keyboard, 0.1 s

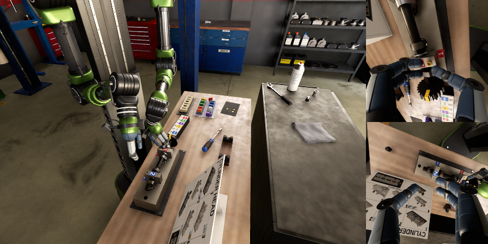R -179 489 460, 0 100 0, -13 0 99, 35, tips 0 -27 146, 12 25 147, -12 25 147. L -127 669 658, 22 96 -17, -76 28 59, 14, tips 0 16 129, 12 -15 131, -12 -15 131. Base. Camera 1599, -2 62 79, 100 2 0

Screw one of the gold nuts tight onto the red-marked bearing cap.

L> a1 w1 q12 j1 x1
